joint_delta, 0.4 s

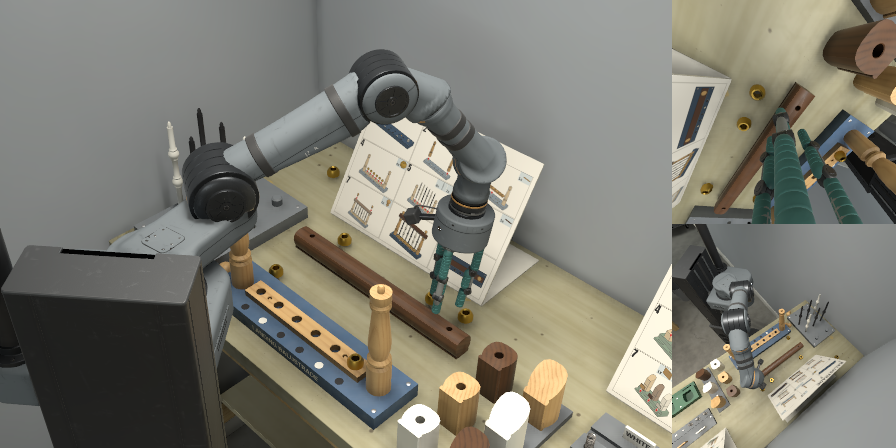R joints 30 39 56 87 -16 54 -26, 327 -438 948, -8 13 -99, -82 -57 -1, 45. Torso joints 895. Base. Camera -885 -385 2083, 78 9 -63, 11 -99 -1

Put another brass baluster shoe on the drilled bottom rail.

R619343642229478683455500 B500500500
